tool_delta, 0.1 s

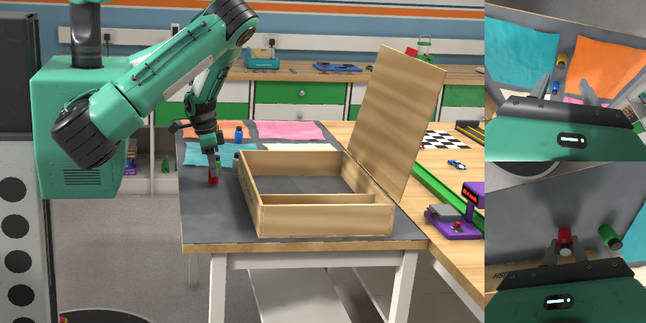R -55 581 1590, 21 98 3, -12 -1 99, 29. L -130 484 2023, 21 98 2, -12 1 99, 61. Base. Camera 628, 2 33 94, 100 -5 0

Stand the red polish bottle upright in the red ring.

R494500472500500500497 L500500500 B500500500
